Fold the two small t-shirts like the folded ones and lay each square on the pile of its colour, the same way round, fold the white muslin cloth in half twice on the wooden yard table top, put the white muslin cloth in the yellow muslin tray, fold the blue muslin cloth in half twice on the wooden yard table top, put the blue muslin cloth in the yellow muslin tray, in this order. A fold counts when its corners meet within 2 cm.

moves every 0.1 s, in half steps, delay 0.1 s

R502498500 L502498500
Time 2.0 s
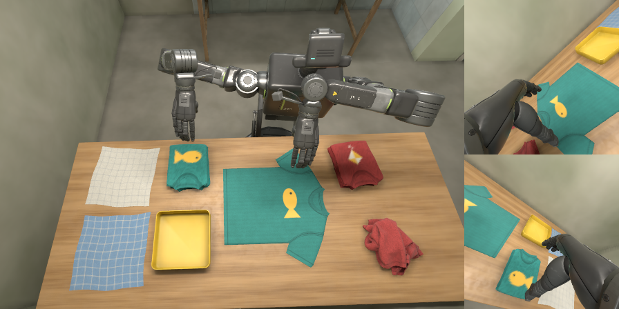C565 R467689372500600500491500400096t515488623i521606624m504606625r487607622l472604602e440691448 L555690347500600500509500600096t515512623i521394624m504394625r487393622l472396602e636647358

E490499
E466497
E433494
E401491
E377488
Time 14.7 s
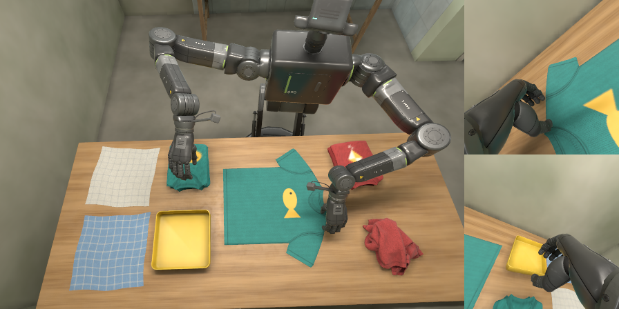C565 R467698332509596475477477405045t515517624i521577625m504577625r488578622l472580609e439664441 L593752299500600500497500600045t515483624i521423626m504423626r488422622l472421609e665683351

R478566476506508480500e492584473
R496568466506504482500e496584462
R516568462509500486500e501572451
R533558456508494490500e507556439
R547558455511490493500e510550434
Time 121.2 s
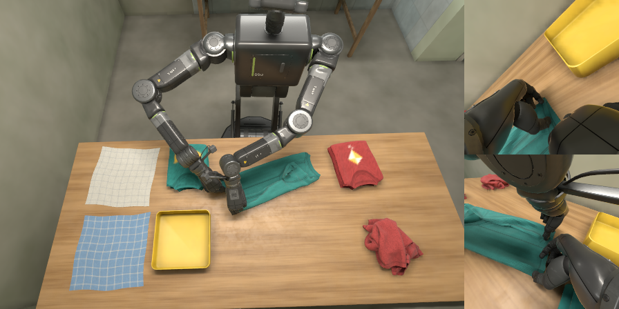C565 R493763340547587517537498407019t515523624i515570625m506544574r490540566l479539559e417699415 L504762315509600499488502599018t514477624i515430625m506456574r490460566l478461560e565702380

hold
R502500502i499502500
Rt500504500i500497500m500500499 Lt501497500i500502500
Rt500508499i500493499m500500497r500500497l500500498
Rt501511498i501490498l501500497 Lt501492498i501506499m500500498r500500498l501499498
Rt501510498i501490498m500500497r500500497 Lt501487497i501510498m500500497r500500497
Ri501492498m500500497r500500497l501501498 Lm500500497r500500497l501499497
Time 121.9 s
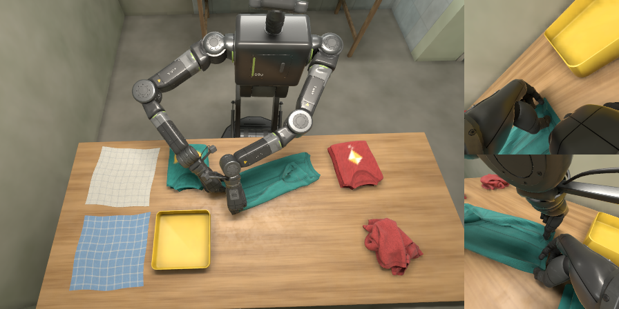C565 R493763340547587517537498407007t516532623i516563624m506544572r490540563l479539557e418699415 L504763315509600500488501599012t515473624i516434624m506456573r490460565l479461559e565703380

Rt500505499m500500497r500500497l501501498 Li501507499m500500497r500500497
Ri500496499m500500497r500500497l500500498 Lt501495499m500500497r500500497l500500498
Rt500503500m500500497r500500497l500500498 Li501504499m500500497r500500497l500500498
Rt500503500i500497500m500500497l500500498 Lt500496500i500504499m500500497r500500497l500500498
Rt500504499i500497500m500500497r500501498l500501498 Li500504499m500500497l500499498
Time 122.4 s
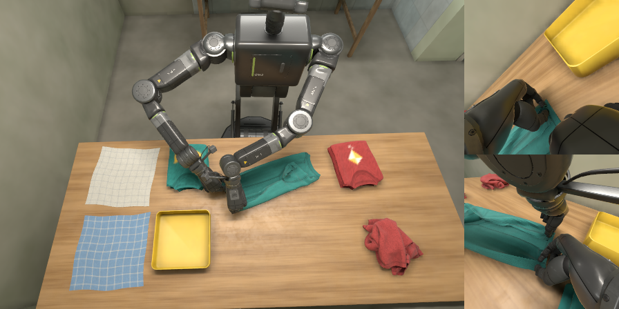C565 R493763340547587517537498407000t516537622i516558623m506544567r490540559l479540554e418699415 L504763315509600499488502599000t516463622i517442623m506456568r490460560l479460555e565703380

Rt500504499i500496500m500500497l500501498 Lm500500497r500499497l500499498
Rt500505499i500495499m500501498r499501498 Lt500496499i500504499m500500497l500499498
Rr499501499l500501499 Lm500499498l500499498
Rt500506499i501495499m500501499l500501499 Lt501495499r500499499
Rr500502499 Li501504499m500499499l500499499
Ri501494498 Lr499499499
Rt501507498i501493498 Li501505499r499499499
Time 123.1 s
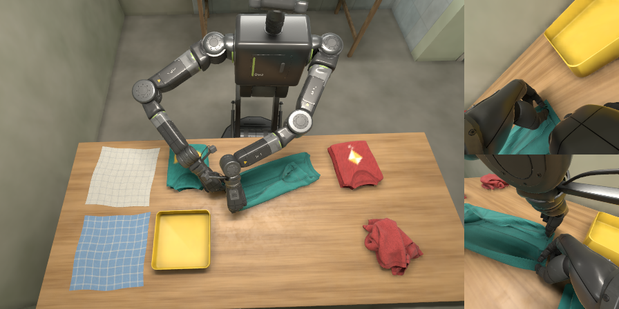C565 R493763340547587517537498407000t516539623i517556624m507545563r490542556l478542551e417699415 L504763315509600500488502599000t516461622i516444623m507455563r490458557l478458551e565703380

Lt500495499
Rt500507498
Ri501493498 Lt500494498i500506498r500499500
Li501506498
Rt500508498i501492498
Lt501494498
Ri501492497
Rt500510497i501491497
hold
Rt501510497
L502498502
R505494503 L502492502
R505488503500500502500 L507486503498500502500
R507478505499500504500i502490497 L509478503499500504500
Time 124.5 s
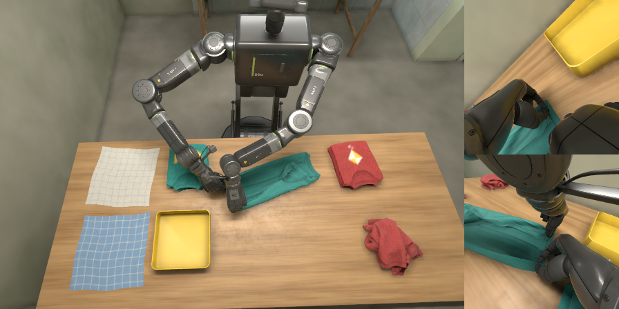C565 R494763340547587517537498407000t515539624i516556625m507545563r490543556l478542551e417699415 L504762315509600500488502599000t516461623i517444624m507455563r490457556l478458551e565702380

R509472507499500504500 L511472502501500506500
R511466506499500506500 L511466502501500508500
R513464506499500506500t500510496i501490496 L512466502501500508500
R511466506499500506500 L512468502501500506500e526484487
R509472507e497480496 L511472502501500506500
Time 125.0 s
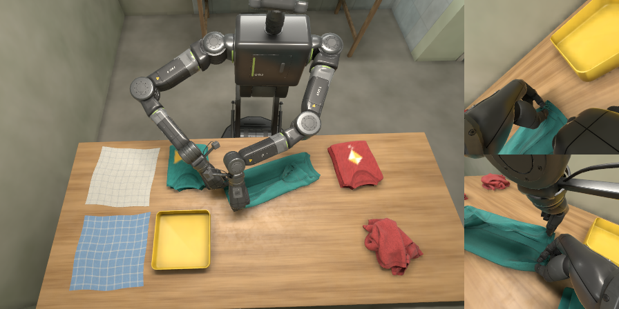C565 R495756341543589516537499407000t516539624i517555625m507545563r490543556l478542551e417695414 L506756315504600500488501599000t516461623i517444624m507455563r490457556l478458551e572701376

R507476505e499484496 L509478503
R507482503500500502500 L505484503501500504500
hold
hold
hold
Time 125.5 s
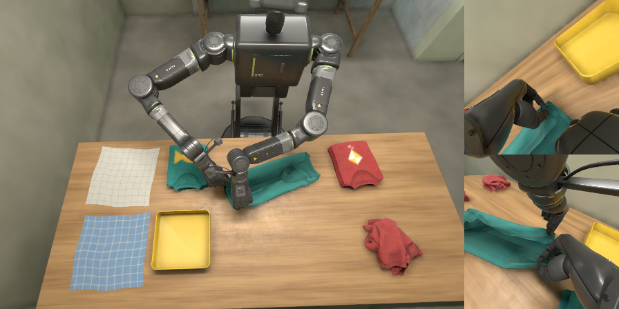C565 R497751342541590516537500407000t515539624i516555625m507545563r490543556l478542551e416692414 L507751316500600500488500599000t516461623i517444624m507455563r490457556l478458551e576698374

L502498502
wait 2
R507486505498500502500 L509486503498500502500
R513474506 L513474506499500504500
R515468506499498504500 L515468508499500504500
R515470508499498504500 L515470508499500504500
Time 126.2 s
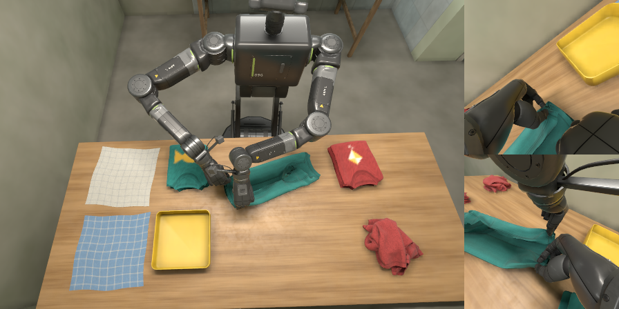C565 R498748342540590516537500407000t515539624i516555625m507545563r490543556l478542551e416691414 L508748316498600500488500599000t516461623i517444624m507455563r490457556l478458551e579698374

R515468508497500505500 L515470506499500506500e525480492
R517470507 L517470507501500506500e529472491
R519470507499500504500 L520468509501500506500e529474491
R519470507499500504500 L520470509499500506500
R522468508497500507500 L521470507499500506500
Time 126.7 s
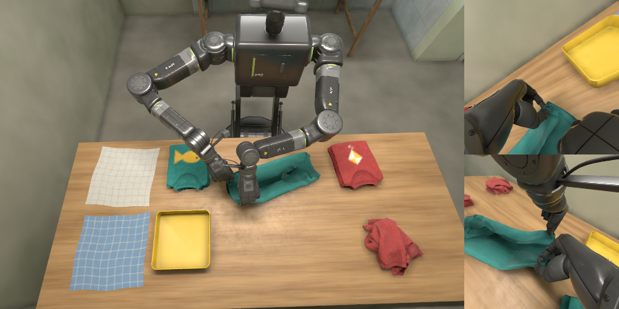C565 R502741344536592515537500407000t515539624i516555625m507545563r490543556l478542551e417688412 L512740317493600499488500599000t516461623i517444624m507455563r490457556l478458551e587693371

R522468510497500507500 L524470508499500506500
R524470510499500506500 L526470510499500508500
R526470510499500506500 L526470512499500508500
R528470511497500507500 L528470511499500508500
R528468511495500507500 L530470511499500508500
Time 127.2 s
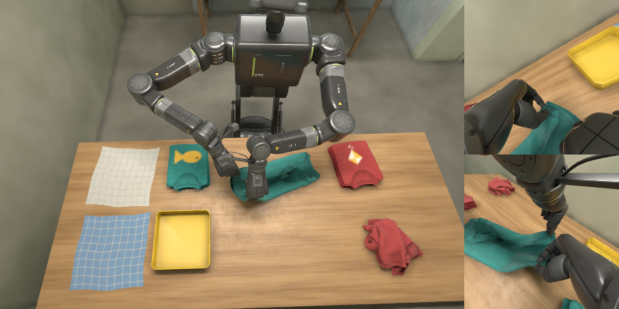C565 R508733346531594513537500407000t515539624i516555625m507545563r490543556l478542551e419685409 L518733319486599498488500599000t516461623i517444624m507455563r490457556l478458551e596691370

R533470513497500507500 L530470511499500508500
R535472514497500509500 L533472513499500508500
R537472514496500511500 L537472516500500510500
R541470515496500511500 L543472515498500511500
R545470517496498511500e534474464 L545472517498500511500
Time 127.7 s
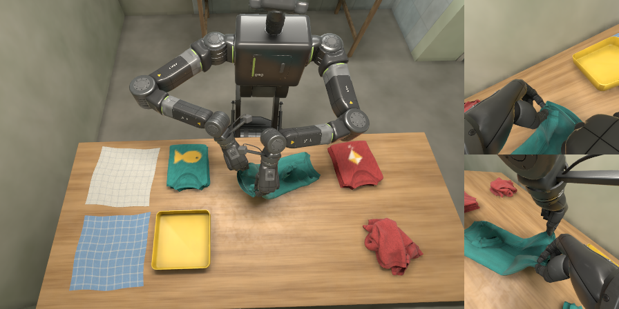C565 R516726349524597509537500407000t515539624i516555625m507545563r490543556l478542551e423682403 L526726322478598497488500599000t516461623i517444624m507455563r490457556l478458551e608691371

R548470518494500511500e538470463 L546472519500502512500
R548472518494500513500 L548474520500502512500
R550476520496500513500 L550478518498500512500
R552482520496500513500 L550484518498500512500
R550488520494500513500 L550488518500500512500
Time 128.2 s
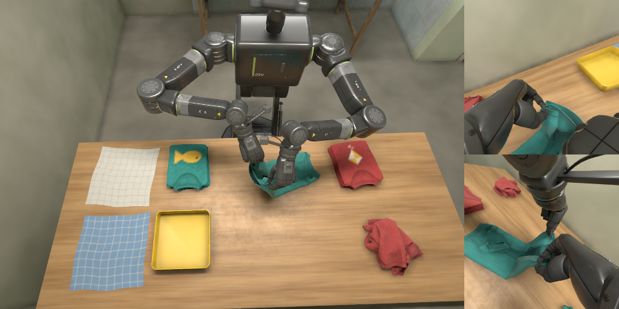C565 R528720353513599506537500407000t515539624i516555625m507545563r490543556l478542551e434675393 L538720326468594495488501599000t516461623i517444624m507455563r490457556l478458551e624692375

R550494520494500513500 L550494520500500512500
R550500520496500511500 L550498520498500511500
R552502520496500511500e563482467 L550504520498500511500
R552504520494500511500e568478470 L550508520500500512500
R550508518494500511500 L550510520500500512500
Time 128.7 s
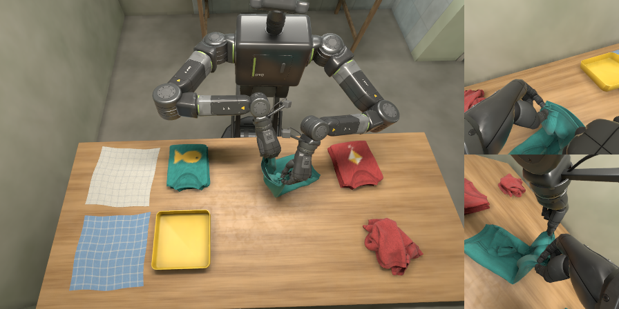C565 R541719357502600501537500407000t515539624i516555625m507545563r490543556l478542551e449670383 L551720331458590494488501599000t516461623i517444624m507455563r490457556l478458551e640695383

R548510518496500511500 L548510518498500511500
R546514521496500511500 L546516519499500508500
R544514519496500511500 L543514517500500510500
R541514517495500509500 L541514517500500510500
R539514516495500509500 L539514516499500508500
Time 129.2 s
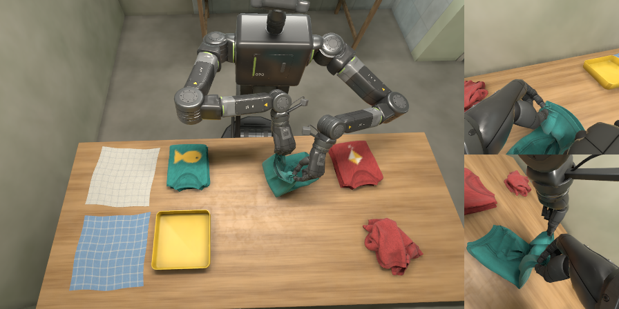C565 R553723361492600497537500407000t515539624i516555625m507545563r490543556l478542551e467668377 L564723335449586494488500599000t516461623i517444624m507455563r490457556l478458551e654699395

R535514516495500509500 L535514514499500508500
R533514515497498509500 L531516515497502509500
R531516513497498507500 L529518515497502509500
R529518513497500507500e548500498 L529518513499500508500
R527520514497500507500 L526518512499500506500
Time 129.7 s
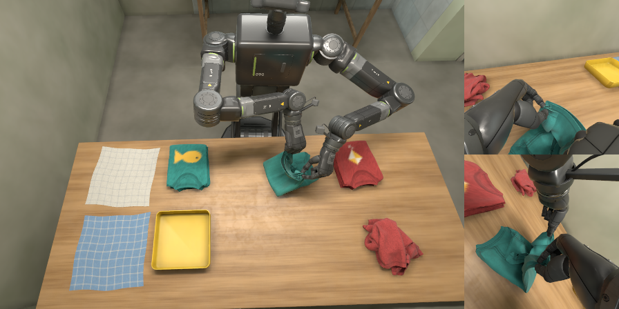C565 R563728365485599494537500407000t515539624i516555625m507545563r490543556l478542551e482669375 L573728339442581493488500599000t516461623i517444624m507455563r490457556l478458551e663700407

R526520512497500507500 L526520512499500506500
R524520510497500507500e542526499 L524520510499500506500
R522522510497500507500e540540499 L522522510499500506500
R520522511497500505500e535548500 L520522511
R520520511497500505500e535550502 L520522509499500504500
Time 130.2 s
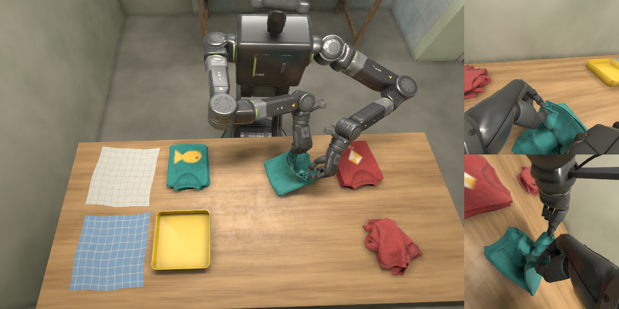C565 R569734367478597492537501407000t515539624i516555625m507545563r490543556l478542551e493673374 L580734341438578493488500599000t516461623i517444624m507455563r490457556l478458551e669700416

R518522509497500505500e529550503 L520522509499500506500
R518522511497500505500e529548505 L518524509
R518520509497500505500e530534507 L516520509499500504500
R516522509499500504500e528532507 L514520510499500504500
R509514505e517522505 L509512507
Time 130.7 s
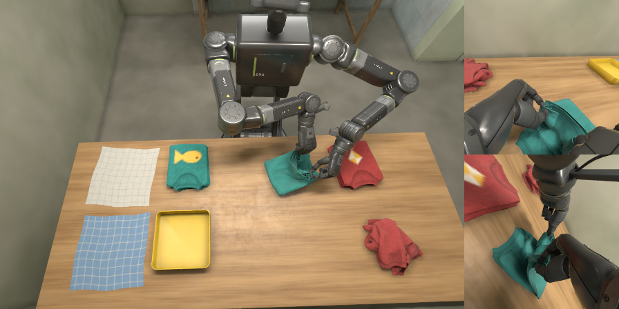C565 R575740369474596490537500407000t515539624i516555625m507545563r490543556l478542551e501685375 L585740343434575492488500599000t516461623i517444624m507455563r490457556l478458551e672699423

Re509510503 L502502502500500502500
L498498500
hold
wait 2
R496498503
L496496501
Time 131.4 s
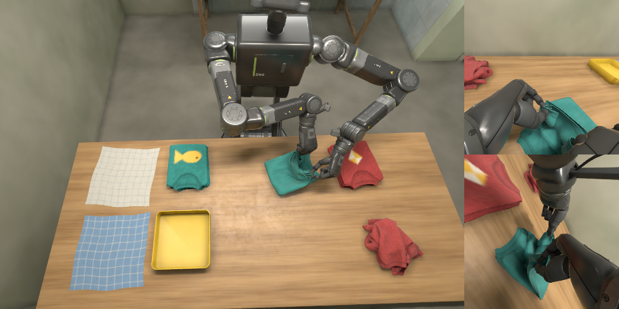C565 R576741369473596490537500407000t515539624i516555625m507545563r490543556l478542551e503688376 L586741343433574492488500599000t516461623i517444624m507455563r490457556l478458551e673699424

R494498501
R496498501
hold
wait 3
R500500502 L501500504
R505504503498500502500 L503504506
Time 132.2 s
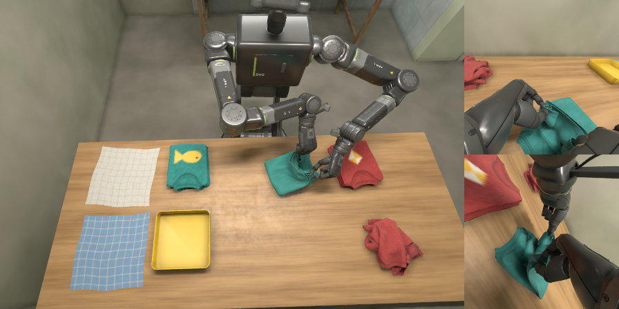C565 R575741369473596490537500407000t515539624i516555625m507545563r490543556l478542551e502688376 L585741343433574492488500599000t516461623i517444624m507455563r490457556l478458551e672699424

R509508505 L507506507
R511508506e515522506 L509508507500500502500
R514510508e515530508 L512510508
R514514508498500502500e520528509 L512514510498500502500
R517518505e524522510 L516516509498500502500
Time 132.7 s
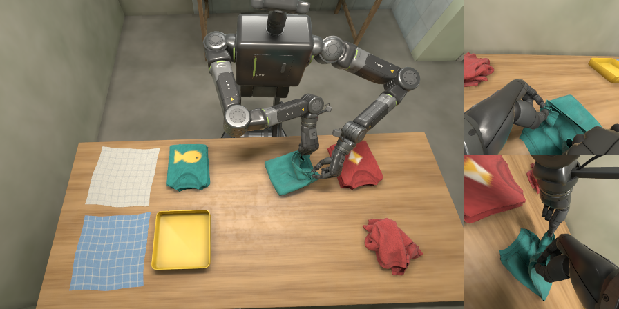C565 R578744370472595489537500407000t515539624i516555625m507545563r490543556l478542551e505692377 L588744345433573492488500599000t516461623i517444624m507455563r490457556l478458551e674698426

R519522507e522530512 L518520509
R517524507498500502500e521540517 L516522509500500502500
R517526507e521546519 L514524510
R515528508e519544519 L514524510
R513526506498500502500e517532515 L514524508
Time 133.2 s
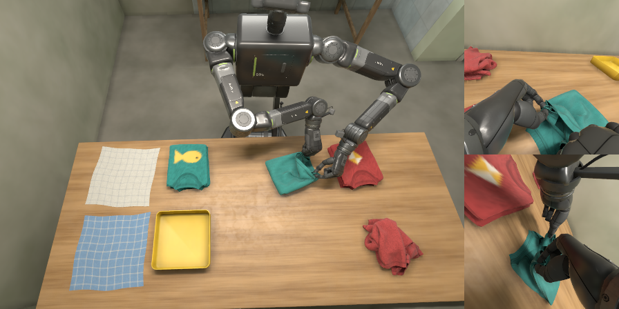C565 R583751371470595488537500407000t515539624i516555625m507545563r490543556l478542551e511701380 L593750347431572492488500599000t516461623i517444624m507455563r490457556l478458551e675697430

R511524504e516524513 L509522507
R509522503e512524512 L507518507
R507518503e508524513 L505516505
R505514503e508522513 L505514503
R503510504e506520511 L501510504
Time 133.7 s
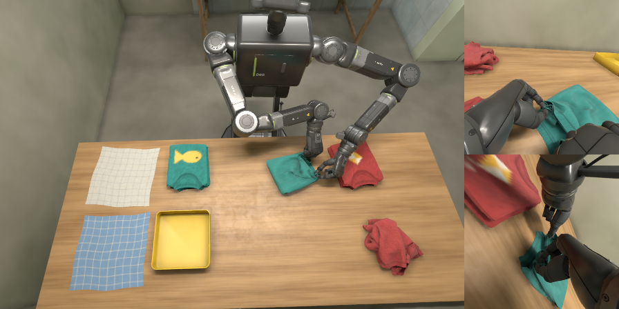C565 R586757372468594488537500407000t515539624i516555625m507545563r490543556l478542551e514708384 L595756348431572492488500599000t516461623i517444624m507455563r490457556l478458551e675697432

R500508502e506520509 L501508504
Re505512507
R498500500
hold
hold
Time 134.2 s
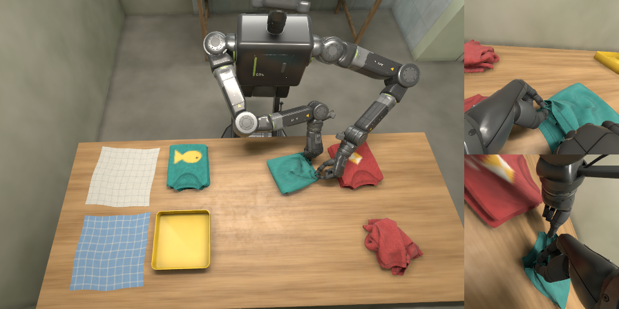C565 R587759372469594487537500407000t515539624i516555625m507545563r490543556l478542551e514712386 L596757348431572492488500599000t516461623i517444624m507455563r490457556l478458551e675698432

Rt501510497
Rt500507498i501493498m500500502r500499502l500499501
Rt500500499i500499500m500499504r500499504l501499503
Rt500496500i500504500m500499509r500497507l501497506
Rt500495501m500499506r500498507l501498507
Rt500495501i499504500r500499505
Rt500495501i499504501m500500502r500500502 Lt500495499i500505499
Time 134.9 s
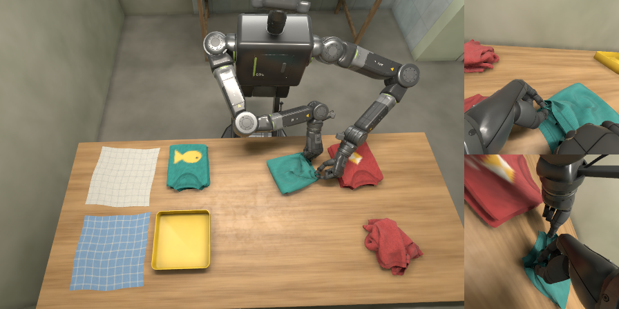C565 R587759372469594487537500407000t515536624i516558625m507544570r490540563l479539557e514712386 L596757348431572492488500599000t516461623i517444624m507455563r490457556l478458551e675698432

Rt500497500r500500502l500500501 Lt500498499i500503499m500500502r500501502l501501501
Rt500498500i500503500m499500502 Lt500504501i499497501m500501507r500502506l501502505
Rt500497500i500503500m499500502 Lt500509501i499492501m500500507r500502505
Rt500498500 Lt500510501i499491501m500501509r500501507
Rm500500501 Lt499507501i499495501r500501505l500500502
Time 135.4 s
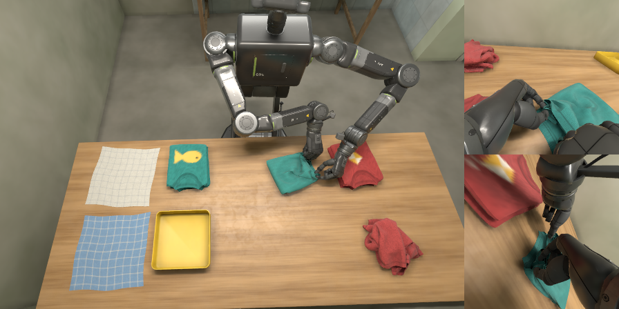C565 R587759372469594487537500407007t515531624i516562625m506544573r490540566l479539559e514712386 L596757348431572492488500599001t515464624i516441625m507456568r490459561l479460555e675698432

Rt500498500i499502500 Li499497500r500501503
R500498502t500497500i499503500 Lt500502500i500498500r500500502l500500502
Li500498500r500500501
Ri500502500
Rt500499500i500502500 Lt500503500i500497500l500501501
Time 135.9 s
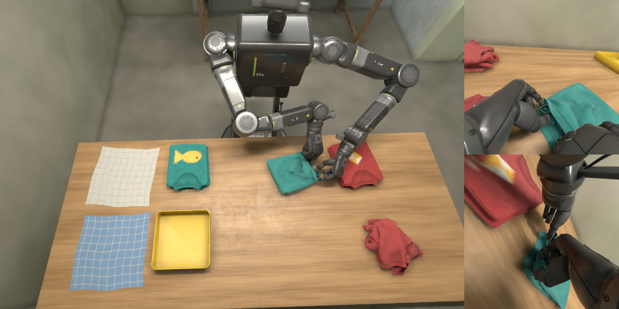C565 R587759373469594487537500407012t515528624i515565626m506544574r490540566l479539559e515712386 L596757348431572492488500599011t515472624i515434625m507457574r490460566l478460558e675698432

Rt501498500i500503500
L500498502
Ll501500501
Rt500498500i500502500 Lt500502500i499498500
Ri500502500
Rt500498500
hold
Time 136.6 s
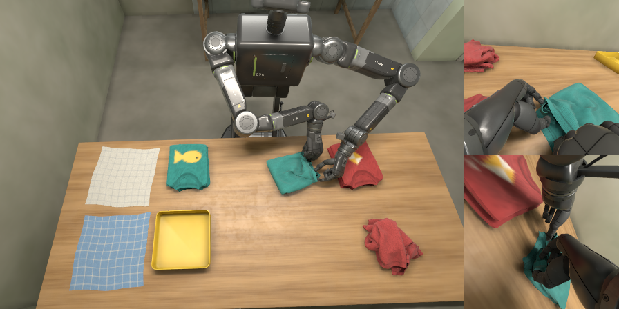C565 R587759373469594487537500407017t515524624i515569626m506544574r490540566l479539559e515712386 L596757349431572492488500599017t515476624i515430625m507457574r490460566l479461560e675698432

Rt500498500i500502500 Lt500502500i500498500
hold
R500498502
hold
Rt500498500i499501500 L500498502t500501500i500499500
R502498502 L502496502
R507496503502500498500t500498500i500502500 L507494503t500502500i500498500
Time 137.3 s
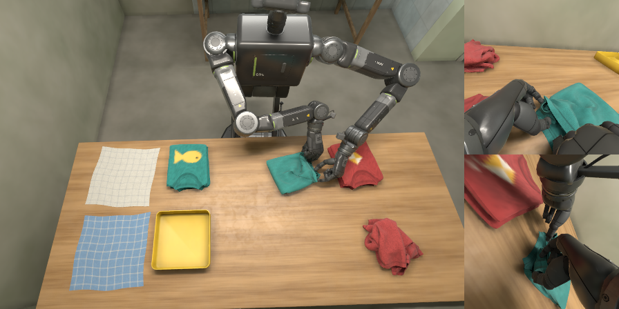C565 R587759373469594487537500407021t515522624i515572626m506544574r490540566l479539559e515712386 L597757349431572492488500599021t515478624i515428625m507457574r490460566l479461560e675698432

R513494506501500496500 L515492508499500496500
R517492507503500491500t500498500i500502500 L520488509501500494500t500502500
R519488507504500489500t500499500 L520484509501500492500
R515486506504500489500 L517482507501500492500t501501500
R505482503504500487500 L509478503501502492500
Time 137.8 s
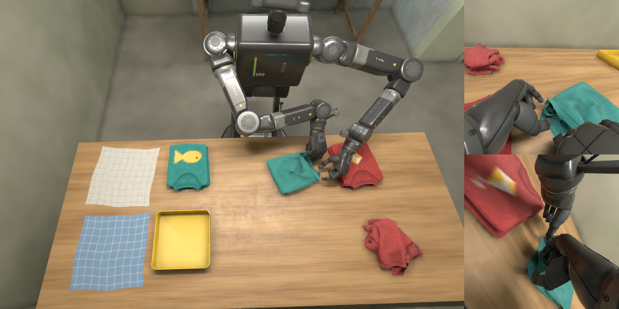C565 R592757374474596490537500407024t515520624i515574626m506544574r490540566l479539559e516713387 L601755350435575492488500599024t514480624i515426625m507457574r490460566l479461560e677694435

R494476501506502487500 L499472496502506489500
R482466499506506487500 L492462489502514489500
R473456496506508485500e470480479 L487452484500522488500
R467448495506510485500e464458470 L484446478500530488500
R463446494506512485500e460448468 L482446477500534488500
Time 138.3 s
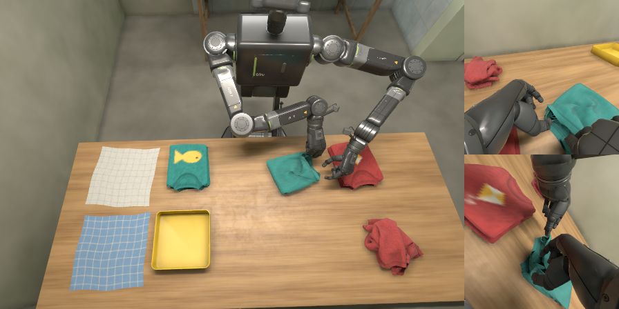C565 R589749374487599495533500406024t515520624i515574626m506544574r490540566l479539559e511712384 L601746348442581500500500600024t515480624i515426625m507457574r490460566l479461560e677691434

R459450495506514485500e457452473 L480452475498536488500
R457460495504516485500e456460477 L480460477498536488500
R459474495504516485500e459468483 L479474481496534490500
R459484495504516487500e457470485 L477484486497532492500e483506460
R459488495504516487500e457472487 L477492486497530492500e483506460
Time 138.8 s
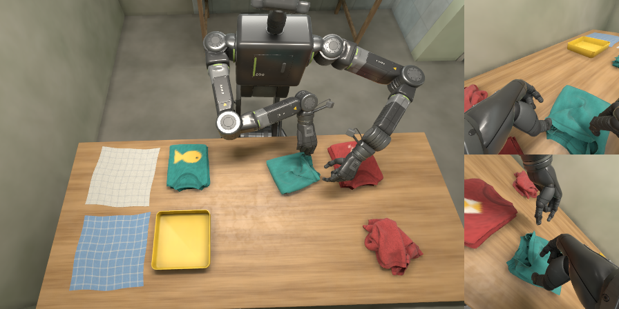C565 R579739373500600500520500402024t515520624i515574626m506544574r490540566l479539559e499700377 L597736342453587516532500595024t515480624i515426625m507457574r490460566l479461560e673693423

R457492495502516488500e456474489 L478496488497528492500
R454494494502516489500e457488495 L474500488497526492500
R454494494500516490500e457502499 L472496489497526494500
R456496493500518490500 L472496489497526494500
R454496494500518490500 L472498491495526495500
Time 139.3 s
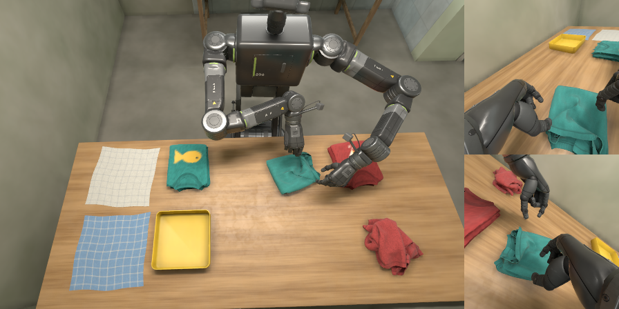C565 R568738371511599500505500400024t515520624i515574626m506544574r490540566l479539559e486696375 L591736339463590524555500584024t515480624i515426625m507457574r490460566l479461560e668695412

R454494494500518490500 L470496491495526495500
R454496494500518490500 L470498491497524496500
R454496492499520492500e460504505 L468498491497524496500
R454496490499520492500e462488502 L468498491497522496500
R454496492499520492500e464478502 L468496493495522497500
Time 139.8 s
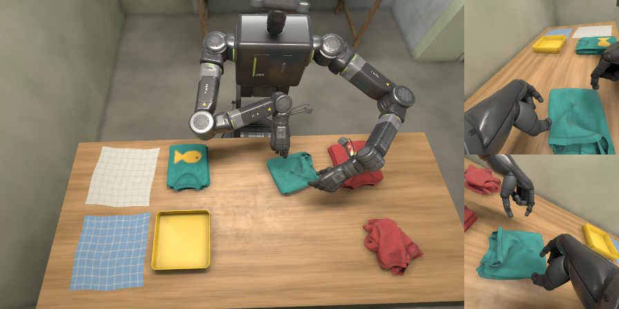C565 R557737368520598497487500401024t515520624i515574626m506544574r490540566l479539559e475699376 L583736336472592529572500569024t515480624i515426625m507457574r490460566l479461560e660697402

R454496492499520492500e460486505 L466498494495522497500
R456496493499518494500e461498507 L466496494498520498500
R456498493499518494500e465504510 L469498495498520498500
R456498491499520494500 L469498495498520498500
R456498491497518494500 L469498495498520498500
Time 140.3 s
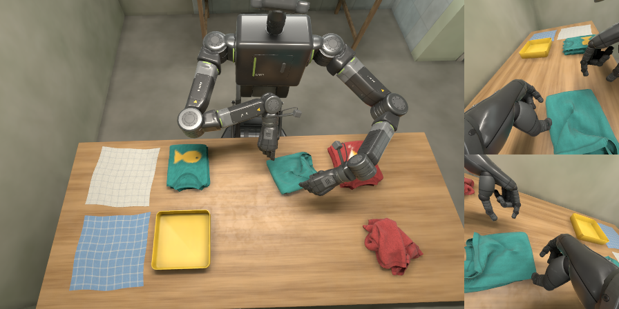C565 R546736365526596492470500405024t515520624i515574626m506544574r490540566l479539559e465697378 L576736334480593531584500554024t515480624i515426625m507457574r490460566l479461560e652698394

R456498491497518494500 L469498495498520498500
R456498493497520494500e467488508 L469496495498518498500
R458498493497520496500e470474503 L469496497498518498500
R458498491497518496500e471480507 L467498497498518498500
R458498491499518496500 L467498497498518500500
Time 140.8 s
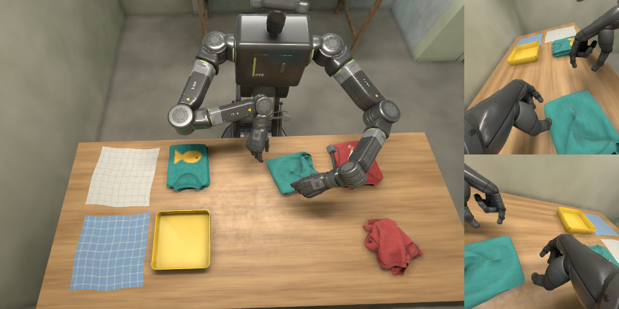C565 R534736363528595485454500411024t515520624i515574626m506544574r490540566l479539559e456695381 L568736333487594532592500538024t515480624i515426625m507457574r490460566l479461560e644699387

R460498493499518496500 L469498497498516500500
R473498496498512498500 L482496499498510500500
hold
L500498502
L500498502500500500500
